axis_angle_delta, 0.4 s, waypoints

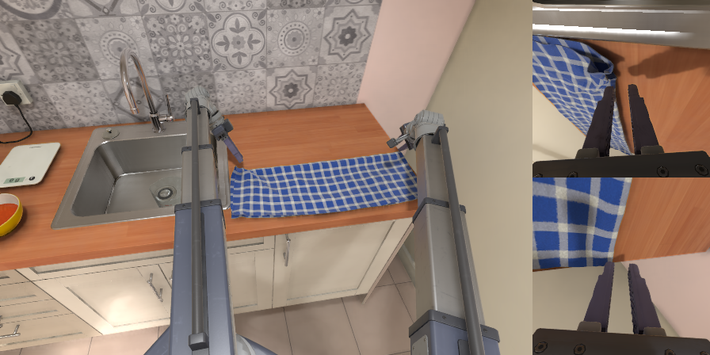R 959 137 964, 54 24 -81, 45 73 52, 18. L 571 565 958, 12 -54 -83, 68 65 -33, 17. Camera 26 50 1620, 56 41 -72, 59 -81 0

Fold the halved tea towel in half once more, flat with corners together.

right position: -10.8 -6.1 1.6; rotation: -0.04 -0.26 0.96 28.7; gripper: 5.5
left position: 4.7 -2.8 2.0; rotation: -0.56 0.39 0.73 17.4; gripper: 4.4
